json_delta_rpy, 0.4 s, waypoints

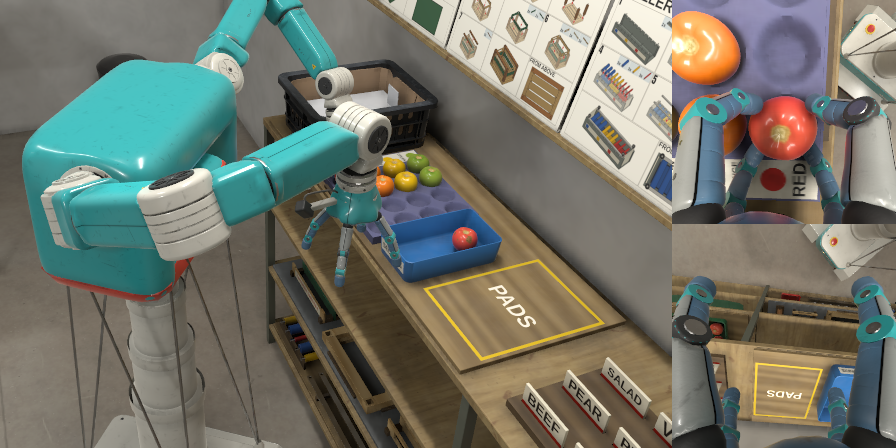R 449 -178 285, 0 0 -100, 0 100 0, 126, tips 0 -73 123, 72 0 123, 0 72 123, -72 0 123. L 303 425 57, 23 -25 -94, -16 -96 22, 51, tips 0 32 123, 32 0 123, 0 -33 123, -32 0 123. Base. Camera 640 -1132 1011, -18 80 -57, 97 25 4

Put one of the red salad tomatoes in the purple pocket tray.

{"right": {"position": {"x": 0.1, "y": 0.0, "z": 0.0}, "middle": {"middle_x": 0.0, "middle_y": -0.1, "middle_z": 0.0}}, "left": {"position": {"x": -5.3, "y": 11.8, "z": 50.6}, "rotation": {"roll": 0.8, "pitch": -0.3, "yaw": 0.0}, "grip": 0.50, "thumb": {"thumb_x": 0.0, "thumb_y": 6.7, "thumb_z": -0.1}, "index": {"index_x": 5.1, "index_y": 0.0, "index_z": 0.0}, "middle": {"middle_x": 0.0, "middle_y": -4.6, "middle_z": 0.0}, "ring": {"ring_x": -5.2, "ring_y": 0.0, "ring_z": 0.0}}}
